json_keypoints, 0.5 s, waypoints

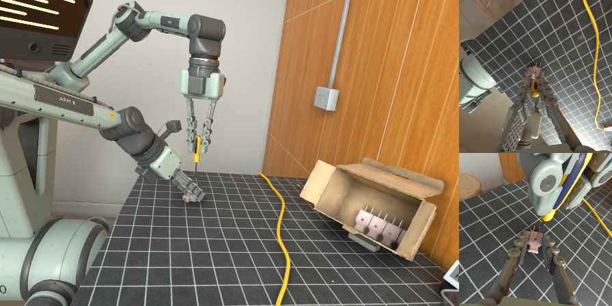R 527 -135 25, 54 46 -71, 65 -76 0, 28. L 534 -128 137, 0 0 -100, 95 -32 0, 14. Camera 524 -764 314, 13 95 -29, 99 -10 10
{"right": {"points": [462.9, -190.0, 109.4, 511.8, -116.8, 24.5, 542.9, -152.8, 24.6]}, "left": {"points": [534.3, -127.7, 256.7, 550.4, -133.1, 136.7, 517.9, -122.3, 136.7]}}

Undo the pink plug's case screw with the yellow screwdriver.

{"right": {"points": [463.3, -189.9, 108.6, 521.1, -127.2, 23.6, 534.1, -142.3, 23.6]}, "left": {"points": [535.8, -129.5, 255.8, 536.4, -140.0, 135.8, 535.0, -119.8, 135.8]}}
